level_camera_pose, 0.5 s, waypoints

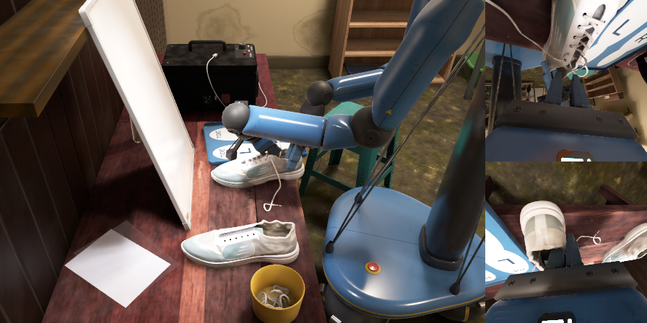R 148 767 1018, -34 89 -30, 34 -18 -92, 9. L 97 706 1020, 47 73 50, -43 -30 85, 19. Base. Camera 825, 1 60 80, 100 -1 0
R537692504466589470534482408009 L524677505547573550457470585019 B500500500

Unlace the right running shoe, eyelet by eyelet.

R537693504466589470534482408000 L523681505547573550456470585010
